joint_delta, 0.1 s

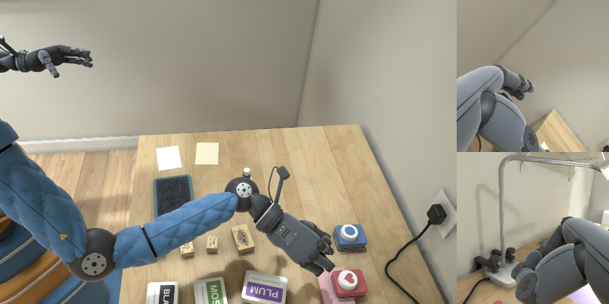R joints 7 38 19 80 148 69 -65, 408 -777 159, 42 -58 -70, -46 -80 39, 0, tips 36 43 84, 22 35 118, 6 44 75, -13 40 67. L joints -3 44 -25 123 70 -9 52, 416 112 230, 14 -99 -10, -99 -14 1, 96, tips 17 13 122, 29 -106 124, 6 -107 125, -18 -107 121. Torso joints 390. Camera -13 -859 853, 53 45 -72, 65 -76 0

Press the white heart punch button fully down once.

R503488526519494498476500t494496496i501515506r500500500 L491493520518474484521500 T475
